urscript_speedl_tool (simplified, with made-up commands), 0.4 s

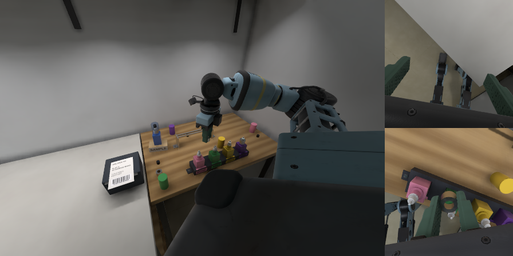R 60 329 413, -1 100 1, 52 -1 86, 24. L -330 185 -36, 0 100 0, 54 0 84, 110. Head -57 34. Camera 457, 0 57 82, 100 0 0

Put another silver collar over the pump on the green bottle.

right: speedl(in_tool([-0.092, -0.015, -0.009, 0.01, 0.01, -0.36]), a=5)
right: rq_move(255)
left: speedl(in_tool([0.000, 0.000, 0.000, 0.00, 0.00, 0.00]), a=5)
left: rq_move(0)
set_head([0.00, 0.00])
